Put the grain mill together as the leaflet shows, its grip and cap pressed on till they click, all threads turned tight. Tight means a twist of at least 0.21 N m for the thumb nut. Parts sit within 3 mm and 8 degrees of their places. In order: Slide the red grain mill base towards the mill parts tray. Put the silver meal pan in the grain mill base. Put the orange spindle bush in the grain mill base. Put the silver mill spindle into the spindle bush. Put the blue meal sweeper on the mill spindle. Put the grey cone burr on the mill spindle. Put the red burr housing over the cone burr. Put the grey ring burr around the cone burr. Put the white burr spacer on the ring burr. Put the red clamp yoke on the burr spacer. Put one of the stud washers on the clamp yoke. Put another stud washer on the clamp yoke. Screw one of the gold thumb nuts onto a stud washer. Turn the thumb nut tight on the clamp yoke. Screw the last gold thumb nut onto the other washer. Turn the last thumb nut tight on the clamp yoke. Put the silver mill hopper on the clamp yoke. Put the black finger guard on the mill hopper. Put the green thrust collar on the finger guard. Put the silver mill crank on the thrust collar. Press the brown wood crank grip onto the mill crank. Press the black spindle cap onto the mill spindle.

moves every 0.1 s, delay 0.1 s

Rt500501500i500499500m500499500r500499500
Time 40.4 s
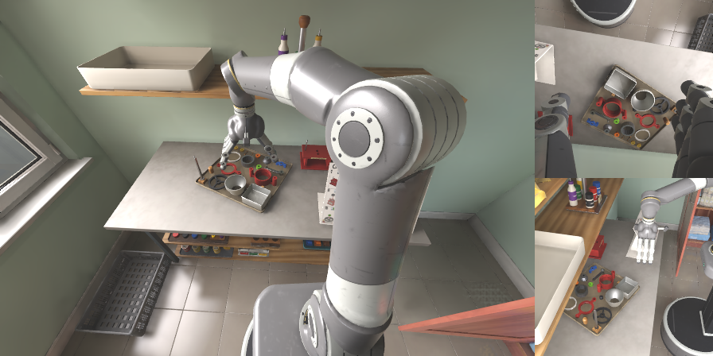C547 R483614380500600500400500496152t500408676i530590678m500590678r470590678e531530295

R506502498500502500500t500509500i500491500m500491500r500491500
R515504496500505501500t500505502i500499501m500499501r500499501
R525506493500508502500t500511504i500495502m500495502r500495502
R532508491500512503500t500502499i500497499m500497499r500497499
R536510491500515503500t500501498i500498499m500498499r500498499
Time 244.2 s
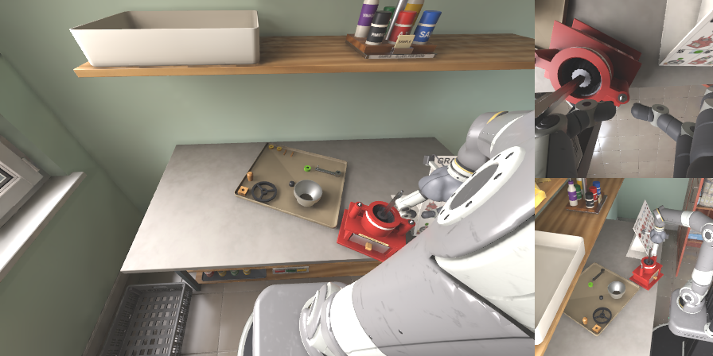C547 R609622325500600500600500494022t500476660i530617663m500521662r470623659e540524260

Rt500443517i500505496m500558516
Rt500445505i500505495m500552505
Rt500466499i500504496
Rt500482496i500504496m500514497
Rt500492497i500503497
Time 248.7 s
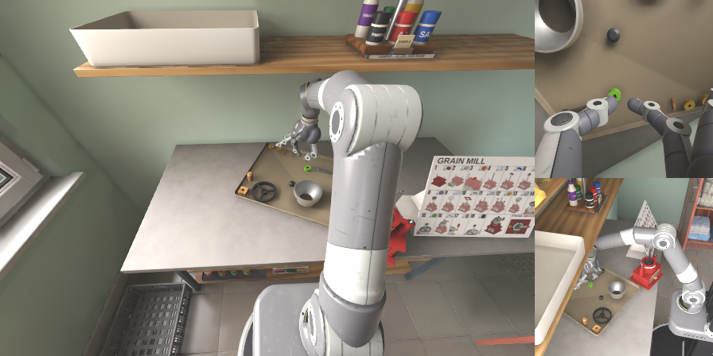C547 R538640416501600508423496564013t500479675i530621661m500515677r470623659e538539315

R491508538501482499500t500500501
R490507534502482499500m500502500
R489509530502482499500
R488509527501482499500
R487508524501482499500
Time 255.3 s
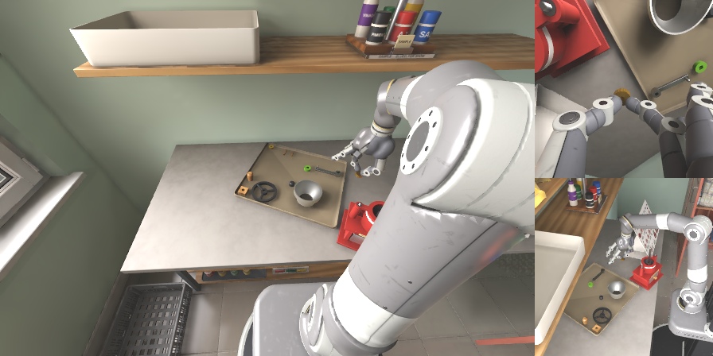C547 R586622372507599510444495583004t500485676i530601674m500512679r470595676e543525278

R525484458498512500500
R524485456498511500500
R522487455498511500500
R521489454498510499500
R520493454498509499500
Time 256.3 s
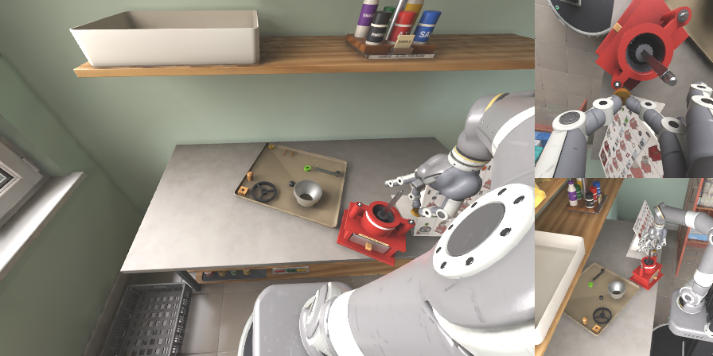C547 R608614326509599504478499598004t500485676i530601674m500512679r470595676e535524254

R500503499
R500500500500500500500
hold
hold
R499501500
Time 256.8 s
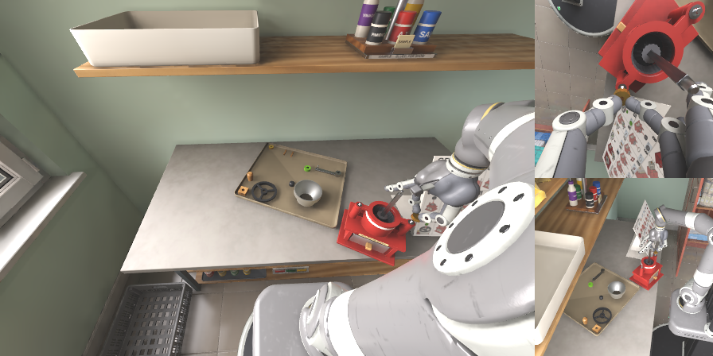C547 R609617325510599502479500598004t500485676i530601674m500512679r470595676e535524254

R499503500
R499505500500501501500
R500505500
R500504500500500500500
R500504500
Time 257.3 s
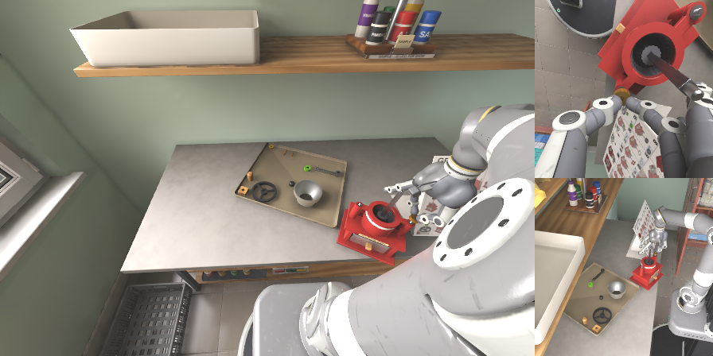C547 R608619325509600502480500598004t500485676i530601674m500512679r470595676e536524255

R500505500
R500505500
R500500500
hold
hold
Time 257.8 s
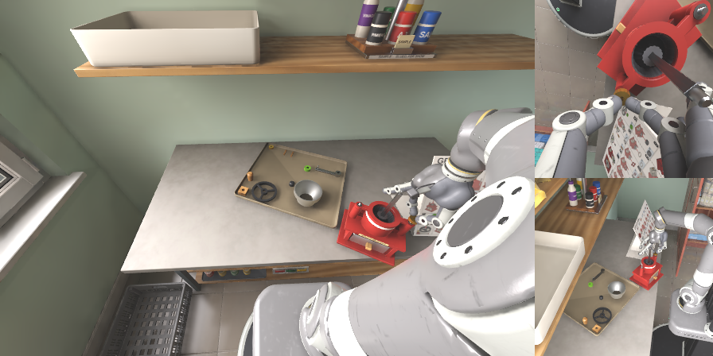C547 R608620325510600502480500598004t500485676i530601674m500512679r470595676e536524255

hold
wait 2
R500500500500503500500
R500500500500506500500
R500500501500509500500
R500500501500512500500
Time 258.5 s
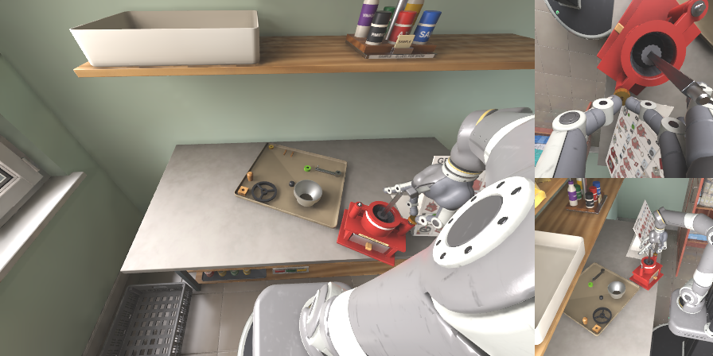C547 R608620325510600502484500599004t500485676i530601674m500512679r470595676e536524255

R500500501500514500500
R500500500500515500500
R500500500500514500500
R500500501500513500500
R500500501500510500500
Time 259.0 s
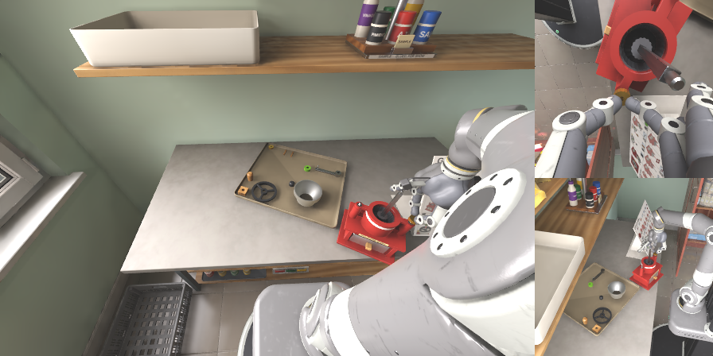C547 R608620325510599499510500599004t500485676i530601674m500512679r470595676e536524256

R500500500500507500500
hold
hold
Ri500506497m500466480r500500501
R500499501t500517492m500475486r500507497
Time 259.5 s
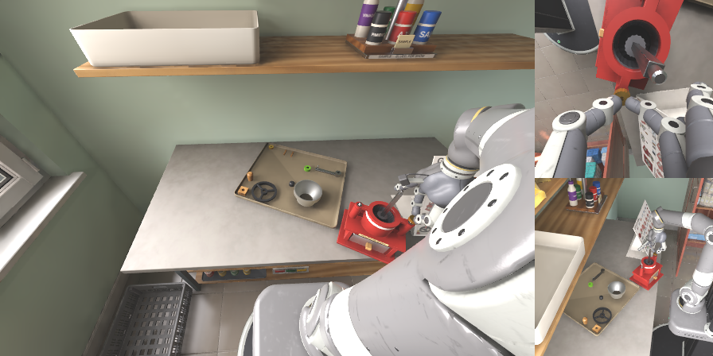C547 R608620325510599498521500598004t500485676i530601674m500512679r470595676e537524257

Rt500504497i500512492m500492495r500516491
R500497500t500495499i500515489m500505499r500521487
R500492500500498501500t500494499m500507499r500520487
R499488500500495501500t500493500m500508500r500516488
R500492500500494502500t500496501i500505496m500505501
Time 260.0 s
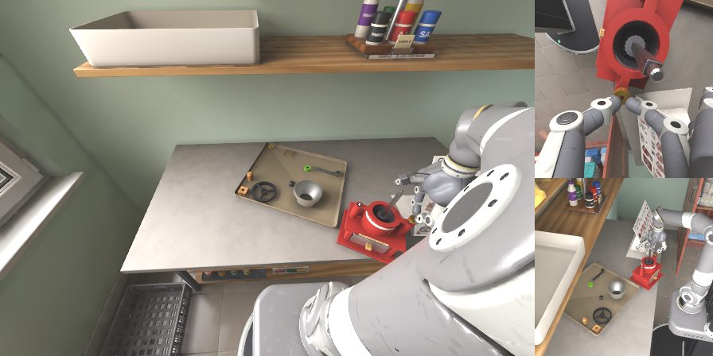C547 R608618325509600498520500598009t500482675i530616665m500514677r470615664e537524257

R501496500500493502500t500499500i500505496
R501499500499493502500i500505496
R500500500499493502500i500505495m500499500
R501501500500493502500i500504496
R501502500500493502500i500504496
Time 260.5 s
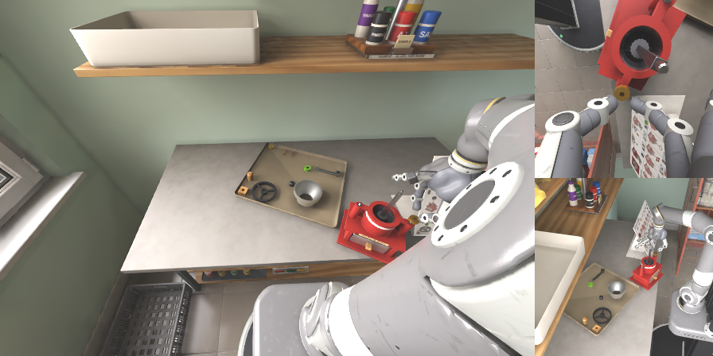C547 R608616325506600498507501600017t500479676i530621660m500519678r470624657e537524257

R500503500500493502500
R500503500500493501500
R500502499500493501500
R500502499500493502500
R500503500500493502500
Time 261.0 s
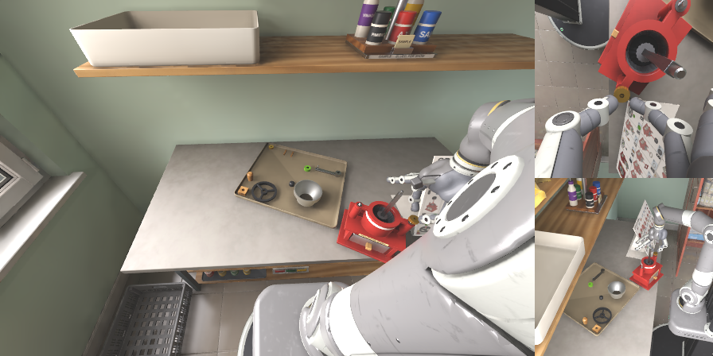C547 R608617325503600499493501600016t500479676i530621660m500519678r470625657e538524258

R500503500501493502500i500505496
R499503499501493501500
R500503499500494501500
Ri500501499
hold
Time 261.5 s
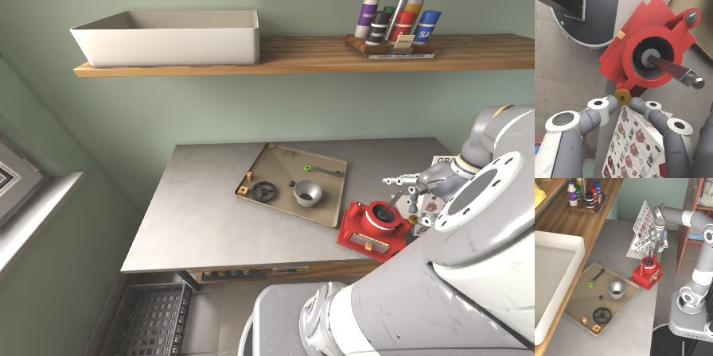C547 R608619325500600500479500598016t500479676i530625657m500519678r470625657e539524259

hold
R499502499
R499504499t500504500m500496500
R500503499m500495500
R500502499500503500500t500504500m500495500
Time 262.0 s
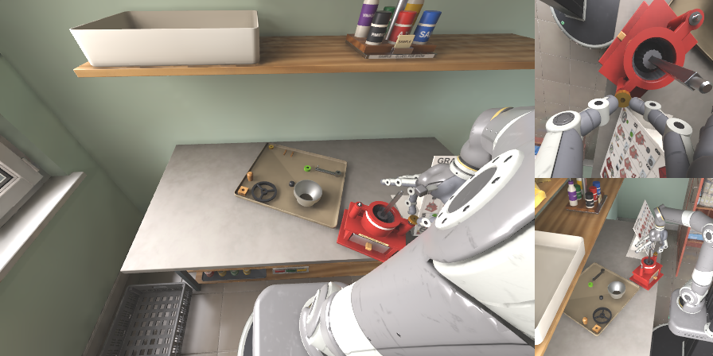C547 R608620325500600500479500598013t500481676i530625657m500517678r470625657e539524259

R500501499500520500500t500504500m500495500
R500501499500539500500t500504500m500494500
R501502499500547500500t500504500
R501502499500549500500t500504500m500499499
R500502499500549500500t500499500m500498499
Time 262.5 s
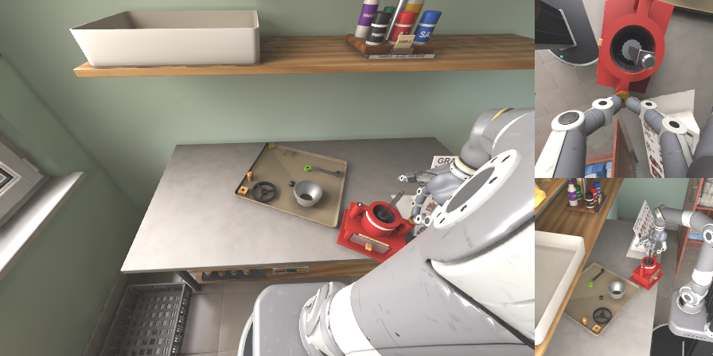C547 R608620325500600501536499593004t500485676i530625657m500513679r470625657e539524259

R500502498499549500500t500507497i500497502m500486494r500497503
R500502498499549500500t500514493i500494505m500473487r500494505
R500502499500548501500t500521489i500493506m500464480r500493506
R499502499500548501500i500492506m500464480r500492506
R498502499500549500500i500492506r500492506
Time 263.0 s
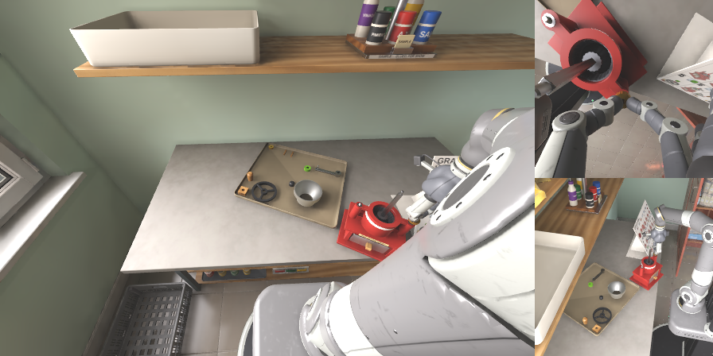C547 R609620325500600501597500526004t500486675i530619662m500514678r470619662e538524260

R498502499500549500500i500492506r500492506
R498502498500548501500i500492505r500492505
R498502499499548501500i500492505r500492505
R497502499499549501500i500492505r500492505
R497502500500549501500i500492505r500492505
